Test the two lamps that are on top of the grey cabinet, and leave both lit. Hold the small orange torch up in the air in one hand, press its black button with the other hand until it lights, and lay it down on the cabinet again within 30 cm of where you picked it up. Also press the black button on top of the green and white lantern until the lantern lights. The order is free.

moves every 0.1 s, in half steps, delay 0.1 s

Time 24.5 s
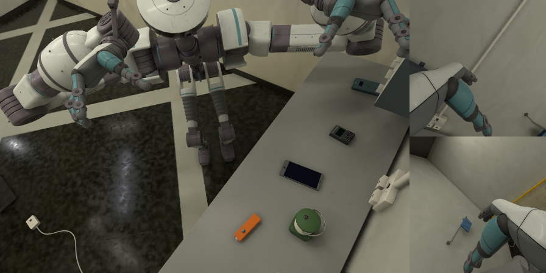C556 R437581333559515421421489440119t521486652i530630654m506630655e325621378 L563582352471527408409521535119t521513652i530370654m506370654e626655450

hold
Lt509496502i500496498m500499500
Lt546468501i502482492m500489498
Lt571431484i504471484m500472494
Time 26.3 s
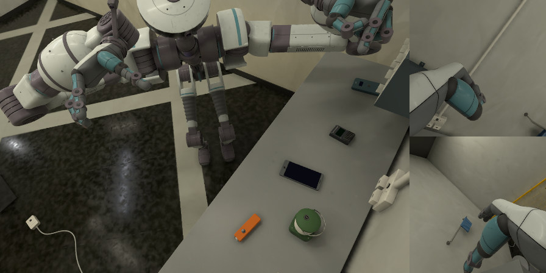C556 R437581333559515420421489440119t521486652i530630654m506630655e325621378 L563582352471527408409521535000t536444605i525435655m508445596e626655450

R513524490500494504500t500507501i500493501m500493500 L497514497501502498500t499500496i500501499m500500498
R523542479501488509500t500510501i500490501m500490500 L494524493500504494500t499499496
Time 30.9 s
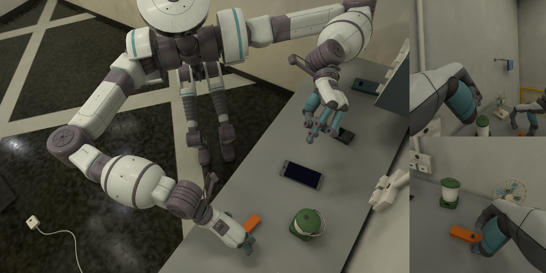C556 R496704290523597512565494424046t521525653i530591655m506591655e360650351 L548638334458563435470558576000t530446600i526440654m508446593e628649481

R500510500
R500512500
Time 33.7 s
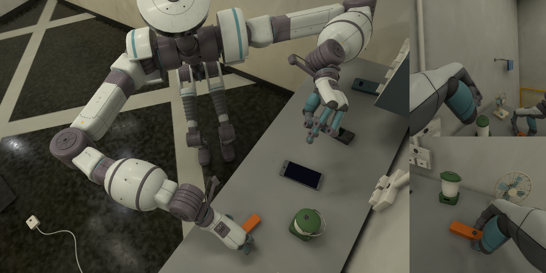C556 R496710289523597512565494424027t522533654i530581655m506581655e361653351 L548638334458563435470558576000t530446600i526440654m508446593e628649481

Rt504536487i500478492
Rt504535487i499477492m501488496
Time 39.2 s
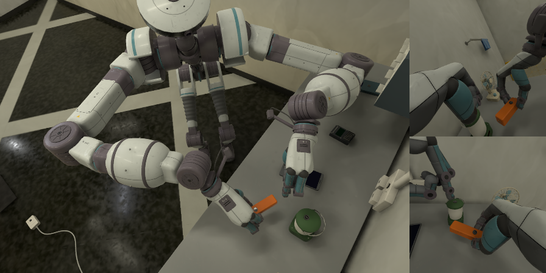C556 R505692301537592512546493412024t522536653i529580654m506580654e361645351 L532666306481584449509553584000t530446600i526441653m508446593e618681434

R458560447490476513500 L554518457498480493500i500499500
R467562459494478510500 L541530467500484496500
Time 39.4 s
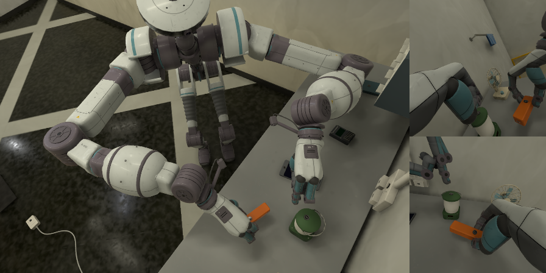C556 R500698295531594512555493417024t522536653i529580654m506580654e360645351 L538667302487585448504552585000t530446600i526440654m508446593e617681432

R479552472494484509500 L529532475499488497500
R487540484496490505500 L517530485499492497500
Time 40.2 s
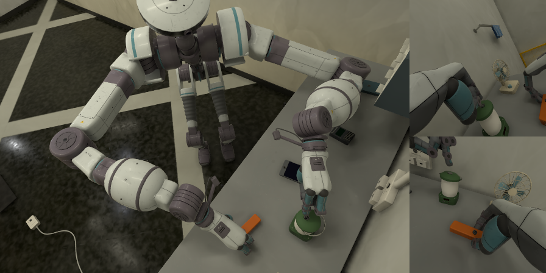C556 R496710289523597512565494424025t522535653i530580655m506581654e361652351 L544675297493585447498553585000t530446600i526441653m508446593e616685432

hold
Rt500500499i500501500m500501500
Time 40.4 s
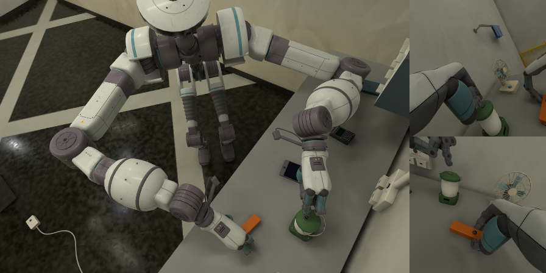C556 R496710289523597512565494424028t522533653i529582655m506582655e361652351 L544675297493585447498553585000t530446600i526441653m508446593e616685432

Rt500499500i500502500m500502500 L500500500
Rt500494500i500506500m500507500
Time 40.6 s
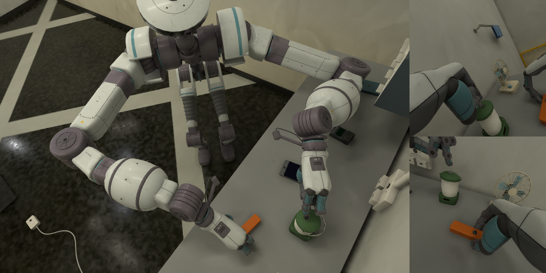C556 R496710289523597512565494424029t522533653i529582655m506582654e361652351 L544675297493585447498553585000t530446600i526441653m508446593e616685432

Rt500498500i500502500m500504500
R500490500t500496500i500504500m500506500
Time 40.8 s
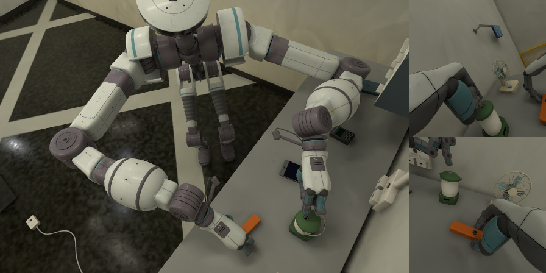C556 R496710289523597512565494424035t522530653i529586655m506586654e361652351 L544675297493585447498553585000t530446600i526441653m508446593e616685432

R500472500t500495500i500505500m500505500
R496448500500498500500t500492500i500509500m500508500e497470501
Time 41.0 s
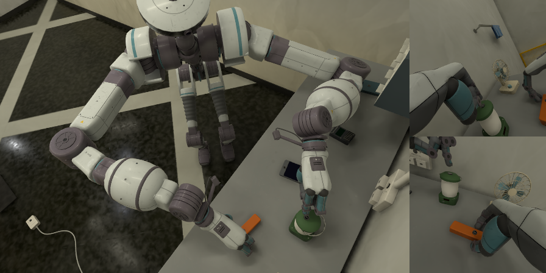C556 R496708289523597512565494424040t521528653i529588655m506589654e360651351 L544675297493585447498553585000t530446600i526441653m508446593e616685432

R492432503t500490500i500510500m500509500 Le503494499
R488424504t500489500i500511500m500510500
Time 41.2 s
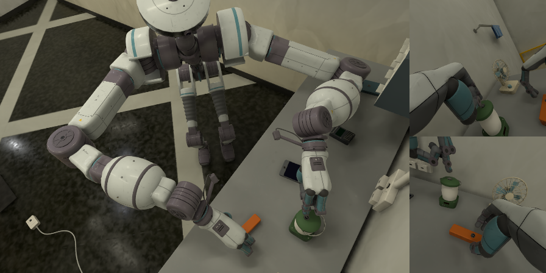C556 R495703289523597512565494424048t521524653i529593655m506593654e360650351 L544675297493585447498553585000t530446600i526441653m508446593e616685432

R485428505502500501500t500490500i500509500m500509500
R485442505
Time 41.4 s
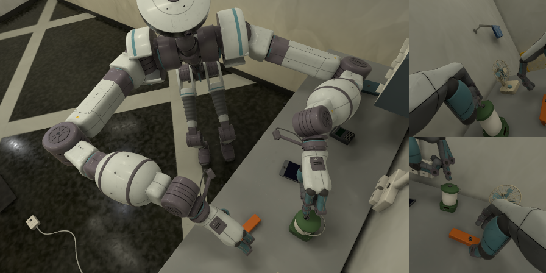C556 R493693290523597512565494424065t521516653i529601655m506601654e358644352 L544674297493585447498553585000t530447600i526441653m508446593e617684432

R490460503
R495478502
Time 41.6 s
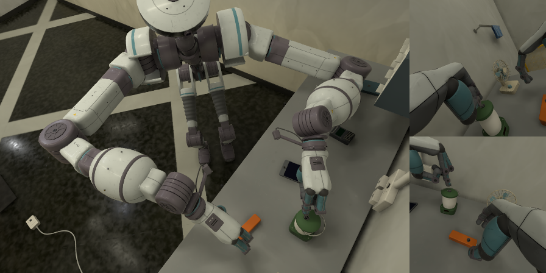C556 R492690290523597512565494424069t521513653i529603655m506603654e358643352 L544674297493585447498553585000t530447600i526441653m508446593e617684432

hold
hold
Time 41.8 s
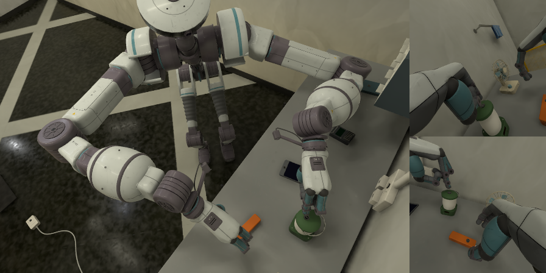C556 R492688290523597513565494424070t521513653i529603655m506603654e357642352 L544675297493585447498553585000t530447600i526441653m508446593e617684432

hold
L500502500
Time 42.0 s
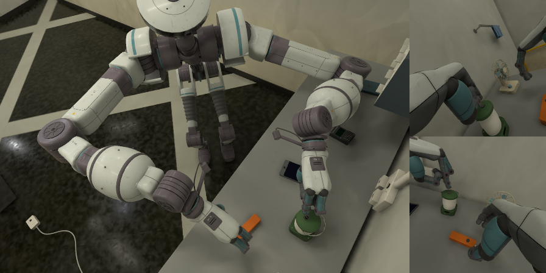C556 R492688290523597513565494424070t521513653i529603655m506603654e357642353 L544675297493585447498553585000t530447600i526441653m508446593e617684432

L503504499
L505508498
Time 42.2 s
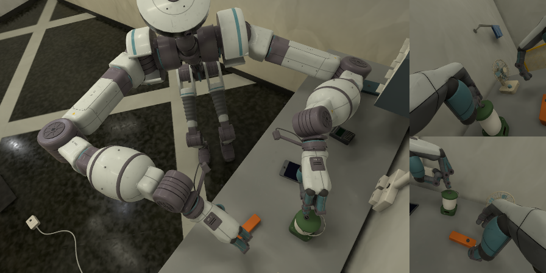C556 R492688290523597513565494424070t521513653i529603655m506603654e357642353 L544675297493585447498553585000t530447600i526441653m508446593e617684432

L505510498
L503512497
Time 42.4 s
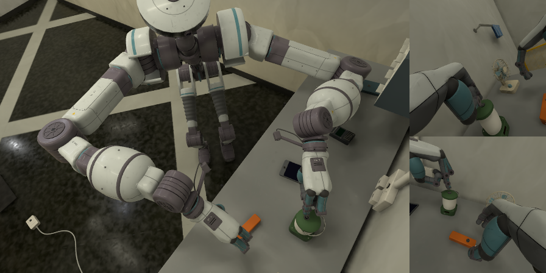C556 R492688290523597513565494424070t521513653i529603655m506603654e357642353 L545676296493585447498553585000t530447600i526441653m508446593e617684432

L503512497
L503512499
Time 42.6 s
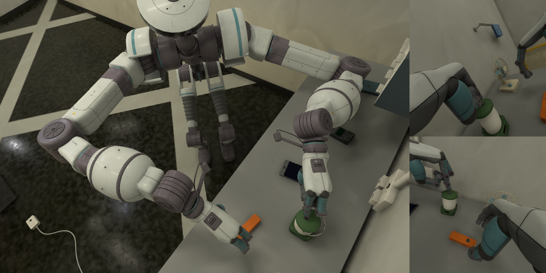C556 R492688290523597513565494424070t521513653i529603655m506603654e357642353 L545677296493585447498553585000t530447600i526441653m508446593e617684433

L502510501
L500510500
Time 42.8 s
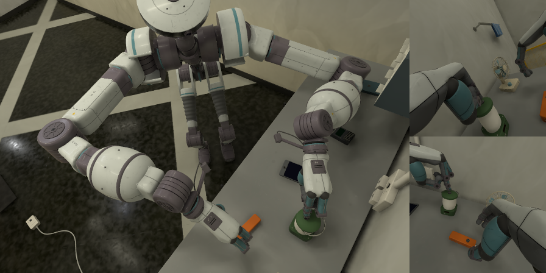C556 R492688290523597513565494424070t521513653i529603655m506603654e357642353 L545678296493585447498553585000t530447600i526441653m508446593e617685433

L500510500
L500512500
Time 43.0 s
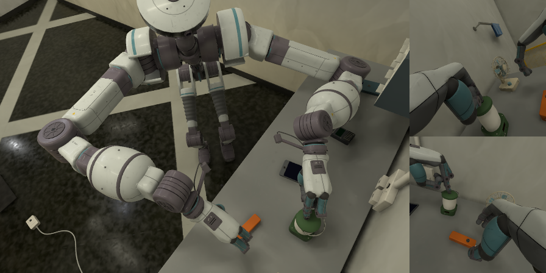C556 R492688290523597513565494424070t521513653i529603655m506603654e357642353 L545679296493585447498553585000t530447600i526441653m508446593e617685433

L500510500
L500510500
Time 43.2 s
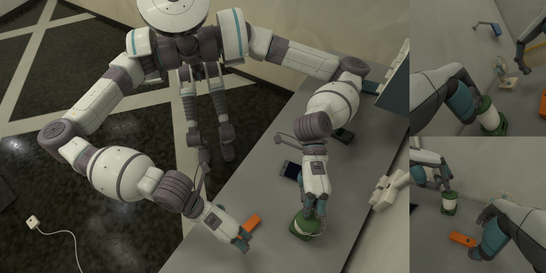C556 R492688290523597513565494424070t521513653i529603655m506603654e357642353 L545680296493585447498553585000t530447600i526441653m508446593e617686434

L500508500
L500510500i500498501
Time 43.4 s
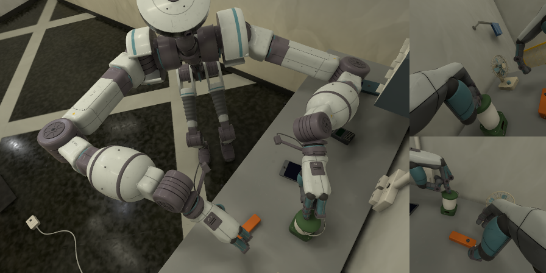C556 R492688290523597513565494424070t521513653i529603655m506603654e357642353 L545681296493584447498553585000t530446600i526441653m508446593e617686434

L500512500
L500514500
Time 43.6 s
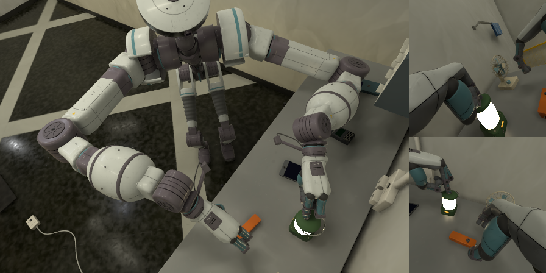C556 R492688291523597513565494424070t521513653i529603655m506603654e357642353 L545681296493584447498553585000t530446600i526440654m508446593e617686434

L501500498i499500500
hold
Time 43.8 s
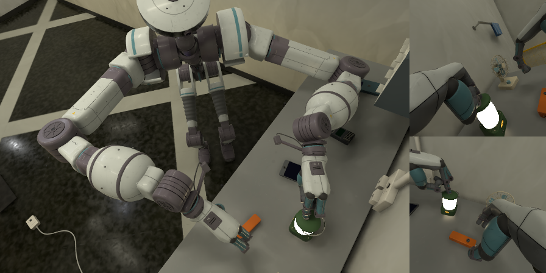C556 R492688291523597513565494424070t521513653i529603655m506603654e357642353 L545681297493584447498553585000t530446600i526439654m508446593e617686435

hold
Li500501500
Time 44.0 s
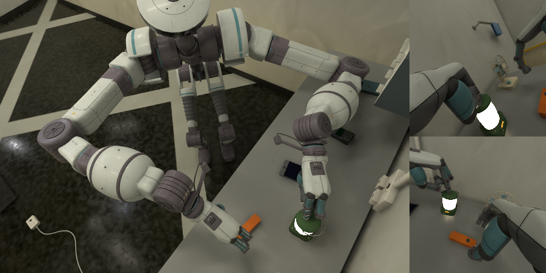C556 R492688290523597513565494424070t521513653i529603655m506603654e357642353 L545681296493584447498553585000t530446600i526439654m508446593e617686434

hold
Li500502499
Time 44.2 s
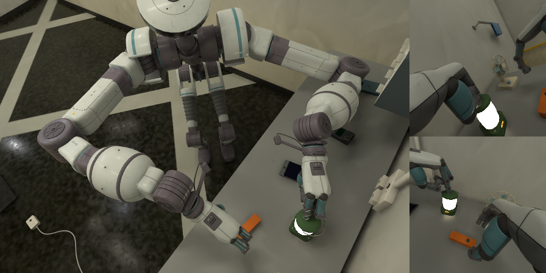C556 R492688291523597513565494424070t521513653i529603655m506603654e357642353 L545681296493584447498553585000t530446600i526439654m508446593e617686434

L499498497
L500482500i500503499
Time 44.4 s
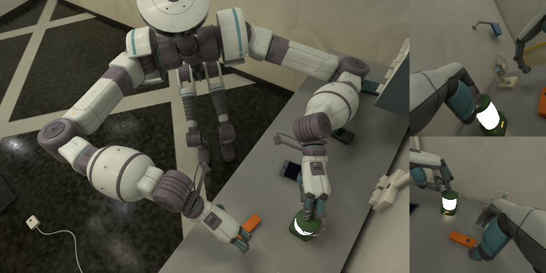C556 R492688290523597513565494424070t521513653i529603655m506603654e357642353 L545681296493584447498553585000t530446600i526440654m508446593e617686434

L500460504
L499436513i500501500
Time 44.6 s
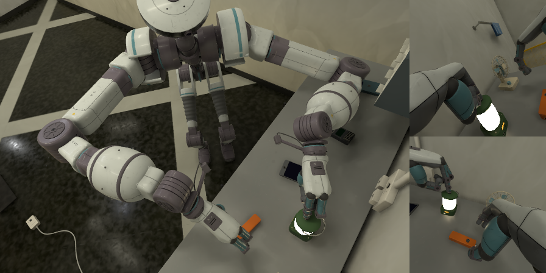C556 R492688290523597513565495424070t521513653i529603655m506603654e357642353 L545679296493585447498553585000t530446600i526441653m508446593e617686434

L498424521
L499420525500498500500i500499500
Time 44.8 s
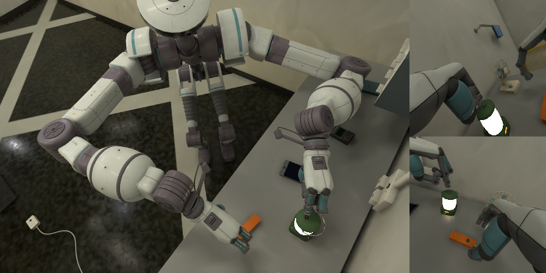C556 R492688290523597513565494424070t521513653i529603655m506603654e357642353 L545672298493585447498553585000t530446600i526441653m508446593e617684433

L499430525e505468493
L498448521
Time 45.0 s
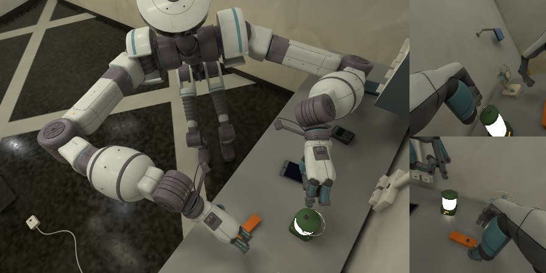C556 R492688290523597513565494424070t521513653i529603655m506603654e357642353 L545664301493585447498553585000t530446600i526441654m508446593e617681432

L499466514i500499500
L500486506
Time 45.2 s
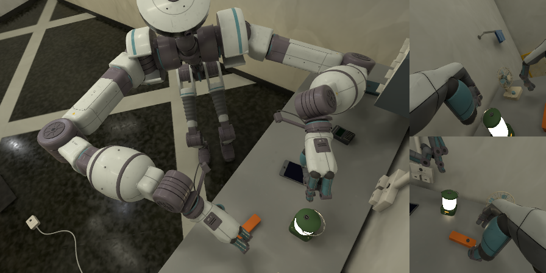C556 R492688290523597513565494424070t521513653i529603655m506603654e357642353 L545659303493585447498553585000t530446600i526441653m508446593e618678432

hold
hold
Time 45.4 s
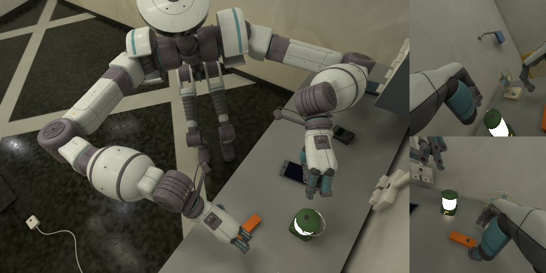C556 R492688290523597513565494424070t521513653i529603655m506603654e357642353 L545658303493585447498553585000t530447600i526441653m508446593e618678431

hold
hold
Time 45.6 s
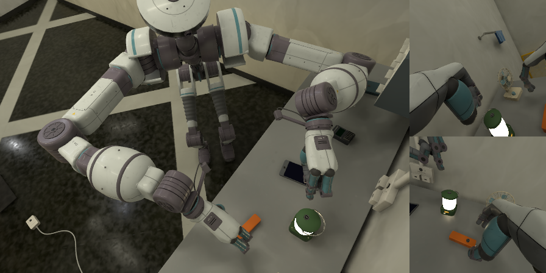C556 R492688290523597513565494424070t521513653i529603655m506603654e357642353 L545658303493585447498553585000t530447600i526441653m508446593e618678431

hold
hold
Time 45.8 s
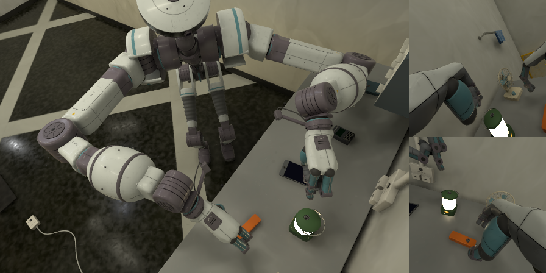C556 R492688290523597513565494424070t521513653i529603655m506603654e357642353 L545658303493585447498553585000t530447600i526441653m508446593e618678431

hold
hold
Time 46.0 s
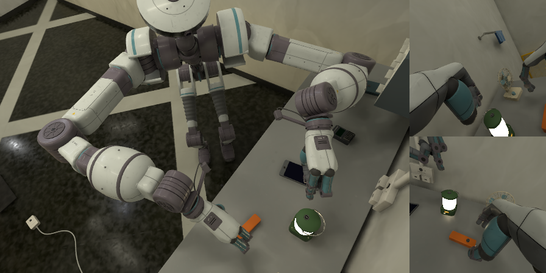C556 R492688290523597513565494424070t521513653i529603655m506603654e357642353 L545658303493585447498553585000t530447600i526441653m508446593e618678432

hold
hold
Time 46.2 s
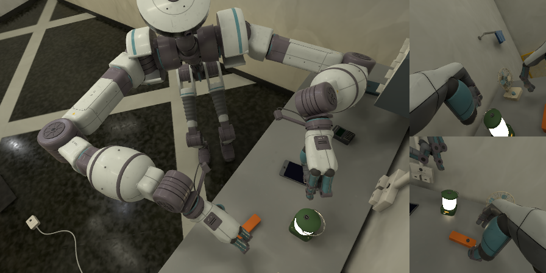C556 R492688290523597513565494424070t521513653i529603655m506603654e357642353 L545658303493585447498553585000t530447600i526441653m508446593e618678432

hold
hold
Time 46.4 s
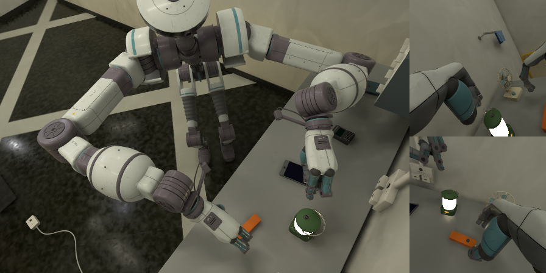C556 R492688290523597513565494424070t521513653i529603655m506603654e357642353 L545658303493585447498553585000t530447600i526441653m508446593e618678432

hold
hold
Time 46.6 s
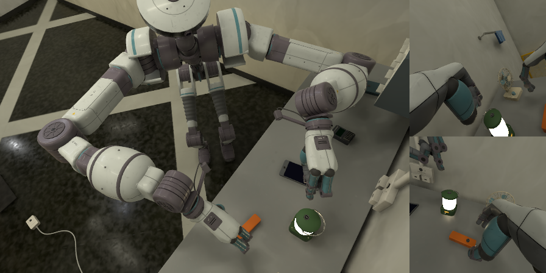C556 R492688290523597513565494424070t521513653i529603655m506603654e357642353 L545658303493585447498553585000t530447600i526441653m508446593e618678432

hold
hold
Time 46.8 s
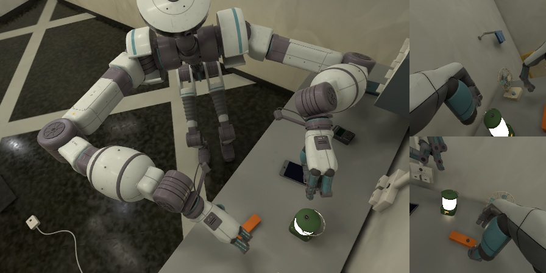C556 R492688290523597513565494424070t521513653i529603655m506603654e357642353 L545658303493585447498553585000t530447600i526441653m508446593e618678432

done
